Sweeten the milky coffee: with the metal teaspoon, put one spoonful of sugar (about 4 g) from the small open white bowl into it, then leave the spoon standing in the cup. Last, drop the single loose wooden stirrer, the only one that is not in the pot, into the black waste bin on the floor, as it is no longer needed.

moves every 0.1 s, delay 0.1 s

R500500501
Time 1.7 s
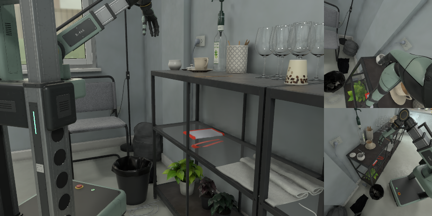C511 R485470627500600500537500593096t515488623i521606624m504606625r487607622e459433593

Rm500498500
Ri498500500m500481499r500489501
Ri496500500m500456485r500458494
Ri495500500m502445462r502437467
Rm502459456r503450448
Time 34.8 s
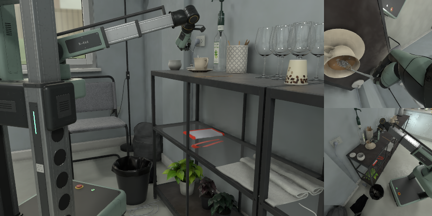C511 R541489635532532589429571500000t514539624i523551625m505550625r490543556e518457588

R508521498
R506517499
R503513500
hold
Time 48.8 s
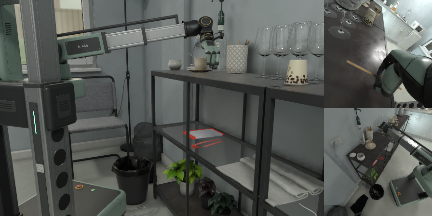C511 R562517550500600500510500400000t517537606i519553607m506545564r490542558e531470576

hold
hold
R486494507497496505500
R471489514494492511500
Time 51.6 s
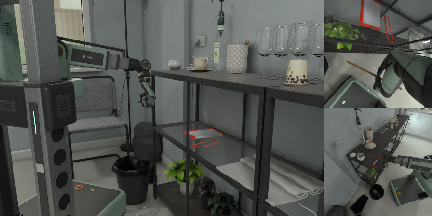C511 R475574616450586488584544469000t517537606i519553607m506545564r490542558e455513614

R473563556515494501500
R472562558514494501500t502505497i500497499
R472560559513495501500
R471559561512495501500
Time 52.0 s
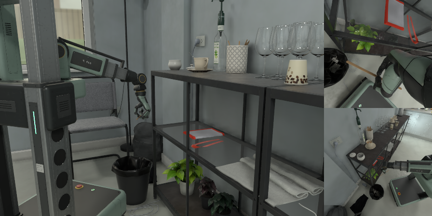C511 R466594633449586497585550483000t517537606i519553607m506545564r490542558e449528621

R471558562511496500500
R471557564510496499500
R471555565509496498500
R470554566508496498500
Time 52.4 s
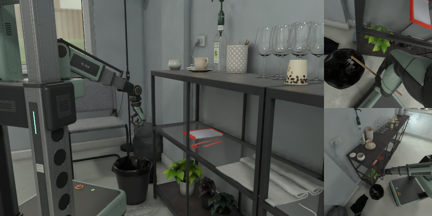C511 R457612651449586504585551493000t519537606i519554608m506545564r490542558e443543632

R469552566508497498500t500504498
R468550565507497498500
R470545559506497498500
R474537550505498498500
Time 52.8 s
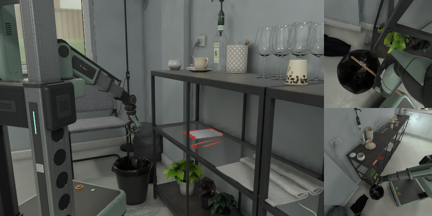C511 R447628671450586508587550501000t518537606i519554608m506545564r490542558e436558646

R482525534504499499500
hold
hold
hold
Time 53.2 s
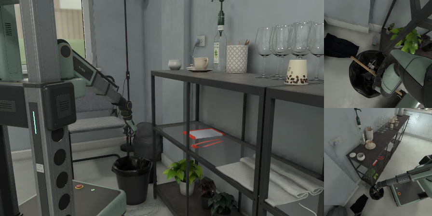C511 R440638684452587511587548505000t518537606i519554608m506545564r490542558e430567656

hold
hold
hold
Rt500503499i501496497
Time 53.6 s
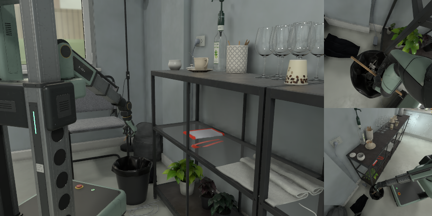C511 R440638684451587512587548505000t518537606i519554608m506545564r490542558e430567656

R501500500
hold
hold
R501500500
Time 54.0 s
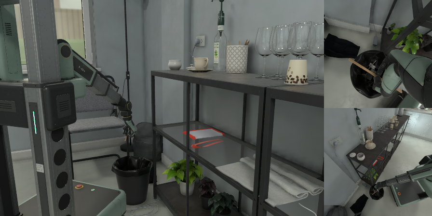C511 R440638684451587512587548505000t518536607i519553607m506545564r490542558e430567656

Rt500505497
hold
hold
hold
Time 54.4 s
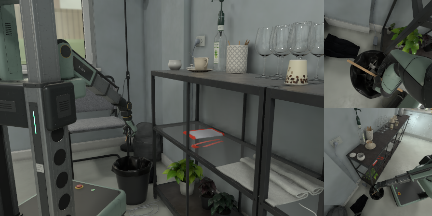C511 R441638684451587512587548505000t518536607i519552606m506545564r490542558e431567656

Ri500498500
hold
R500500500
R500502500
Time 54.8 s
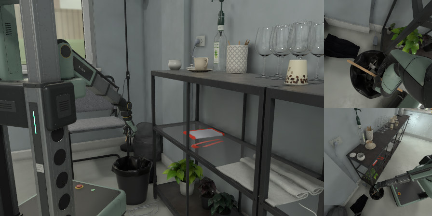C511 R441638684451587512587548505000t518536607i519552607m506545564r490542558e431567656

R500506500e500507499
R500511500e500512499
R500516500e500517499
R500521500e500521500
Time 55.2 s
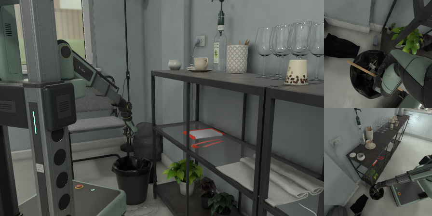C511 R440640684451587512587548505000t518536607i519553607m506545564r490542558e430569656

R500525500e500525500
R500530500e500530500
R500533500e500533500
R500533500e500533500
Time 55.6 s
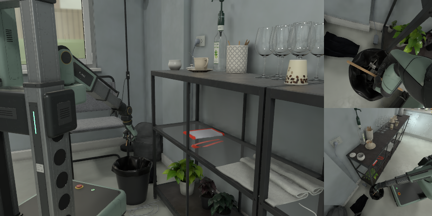C511 R440647684451587512587548505000t518536607i519553607m506545564r490542558e430576656

R501532500e501532500
R501529501e501530500
R501529501e501530500
R500530500e500530500
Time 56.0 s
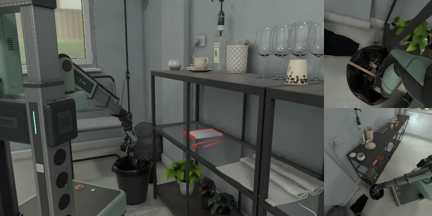C511 R440657684451587512587548505000t518536607i519553607m506545564r490542558e431586656

R500528500e500529499
R500528500e500528500
R500525500e500526500
R500527500e500528500
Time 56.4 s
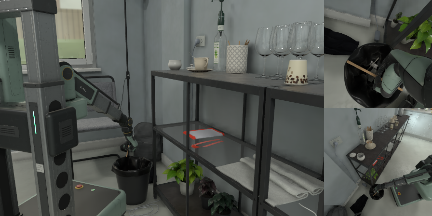C511 R441666684451587512587548505000t518536607i519553607m506545564r490542558e431595656

R500529500e500529500
R500529500e500530500
R500529500e500529500
R500528500e500528500
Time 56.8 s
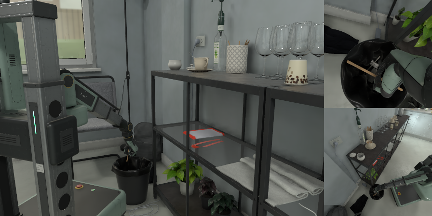C511 R440675684451587512587548505000t518536607i519553607m506545564r490542558e431604656

R500526500e500526500
R500524500e500524500
R500521500e500522500
R500524500e500524500
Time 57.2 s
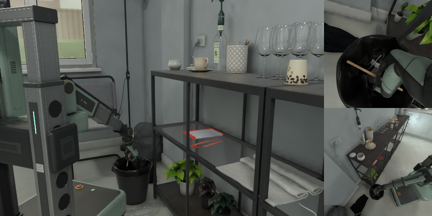C511 R440683684451587512587548505000t518536607i519553607m506545564r490542558e431612656

R500524500e500525500
R500527500e500527500
R500525500e500526500
R500527500e500527500
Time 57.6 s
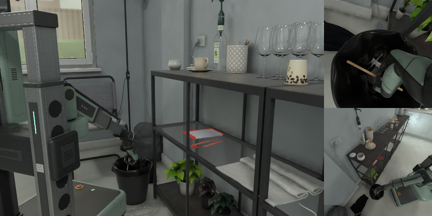C511 R440691684451587512587548505000t518536607i519553607m506545564r490542558e430619656

R500526500t500506496i500498499e500527500
R500528501e500529500
R501530501e501531500
R501531500e500532500
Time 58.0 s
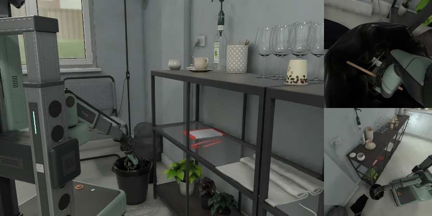C511 R440699684451587512587548505000t517537606i519554608m506545564r490542558e430628656

R500532500e500532500
R500530500e500530500
R500526500e500527500
R500526500e500527500
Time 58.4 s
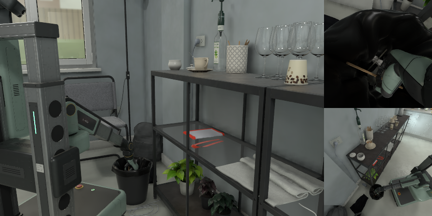C511 R440709684451587512587548505000t517537606i519554608m506545564r490542558e431637656

R500528500t501504498i501496498e500529500
R500530500e500531500
R500529500e500530500
R500526500e500527500
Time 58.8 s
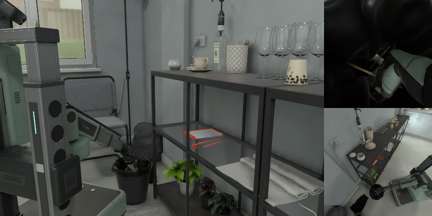C511 R440717684451587512587548505000t517537606i519554608m506545564r490542558e430646656

R500521500e499522500
R500516500
R500511500e501512499
R500507500
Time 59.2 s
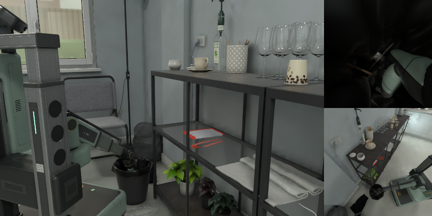C511 R440724684451587512587548505000t518537606i519554608m506545564r490542558e430653656

hold
hold
hold
Rt500503499
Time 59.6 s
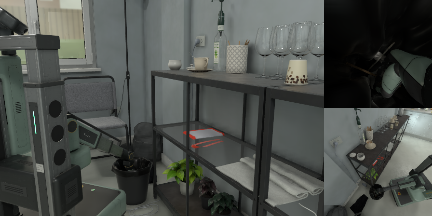C511 R440726684451587512587548505000t518537606i519554608m506545564r490542558e430655656

R500500500t500502499i500498499
R500499500t500500499i500501500
R500498500t500499500
hold
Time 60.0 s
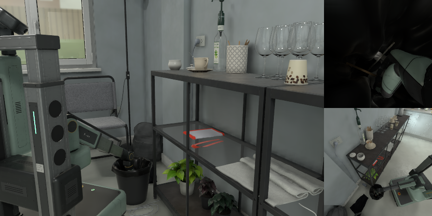C511 R440726684451587512587548505000t517537606i519554608m506545564r490542558e430655656

R500498500t500497501i499504500m500500502r500499502
R500498500t500494501i499507500m500499505r500499505
R500498500t500491502i499510500m500499507r500499505
R500497500t500490500i499511499m500498504r500499505
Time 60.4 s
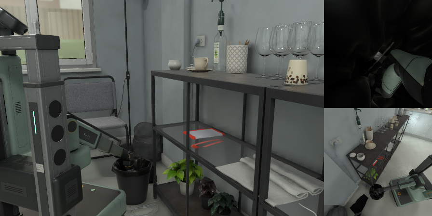C511 R440725684451587512587548505002t517534606i518558608m506544567r490541560e430655656

R500495500t499489500i498511500m500500504
R500490500t498489501i498511500m500500503r500500503
R500480500t499490502i499509500
R500469500t498495500r500500501
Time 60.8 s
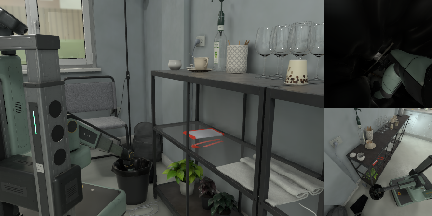C511 R440724684451587512587548505022t516521607i517572608m506543573r490540565e430653656

R500454500t500498499
R500443500
R500436500
R500433500
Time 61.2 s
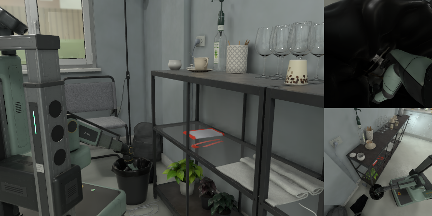C511 R440712684452587512587548505030t516516607i516578608m506543574r490540566e430643655

R500432500
R500431500
R500431500
R500431500
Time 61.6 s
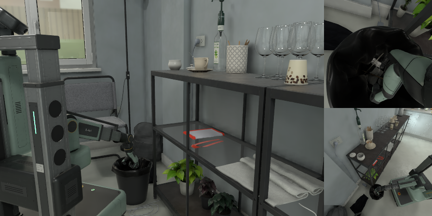C511 R441692684452587512588548505030t516516607i516578608m506543574r490540566e429625654

R500431500
R500432500
R500439500
R500450500
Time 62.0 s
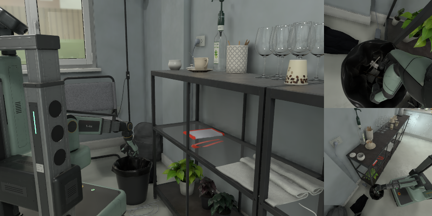C511 R441670684452587512588548505030t516516607i516578608m506543574r490540566e429608653

R500467501
R500482501
hold
hold
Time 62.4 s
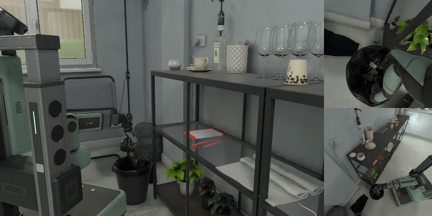C511 R441658684452587512588548505030t516516607i516578608m506543574r490540566e428597652

hold
hold
hold
hold
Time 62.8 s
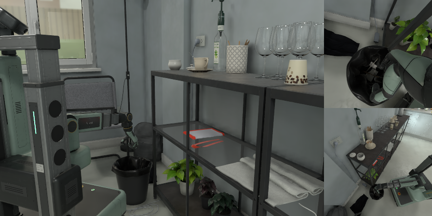C511 R441657684451587512587548505030t516516607i516578608m506543574r490540566e428597652

hold
hold
hold
hold
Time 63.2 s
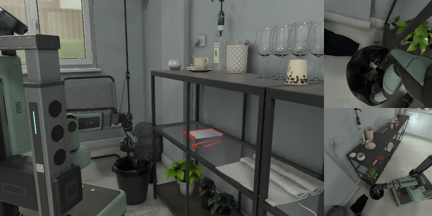C511 R441657684451587512587548505030t516516607i516578608m506543574r490540566e428597652

hold
hold
hold
hold
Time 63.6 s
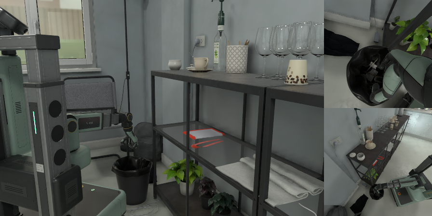C511 R441657684451587512587548505030t516516607i516578608m506543574r490540566e428597652

hold
hold
hold
hold
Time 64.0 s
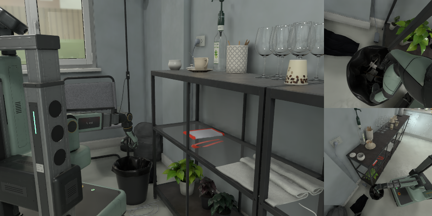C511 R441657684451587512587548505030t516516607i516578608m506543574r490540566e428597652

done
